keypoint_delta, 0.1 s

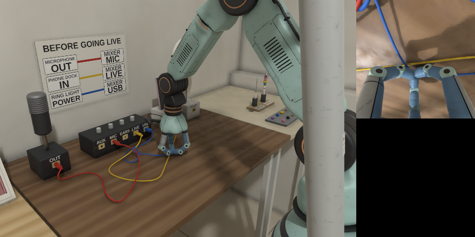R -15 481 864, 0 100 0, 73 0 69, 0, tips 0 -11 130, 7 1 133, -7 0 133. Base. Camera 493, 0 38 93, 100 0 0

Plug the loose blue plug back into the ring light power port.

R503499498t500503498i488496492m512497491 B500500500
